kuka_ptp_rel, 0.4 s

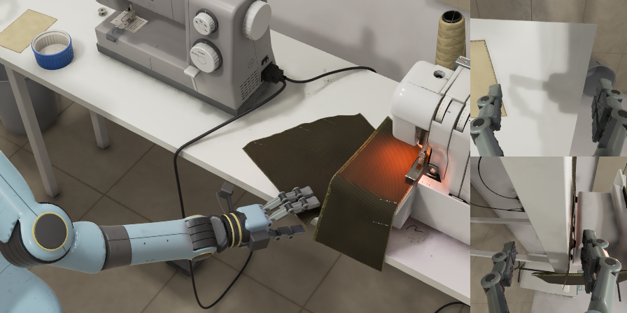R joints -7 42 60 77 21 68, 441 -715 724, 82 -52 -21, 17 -12 98, 80. L joints 27 0 91 0 -115 0, 502 241 787, 0 0 -100, 0 100 0, 104. Torso joints 408. Camera -373 -1149 1935, 53 39 -75, 57 -82 -3

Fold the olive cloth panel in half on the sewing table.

R: PTP_REL {A1 1.51, A2 -1.09, A3 -2.80, A4 -5.87, A5 0.23, A6 4.72}
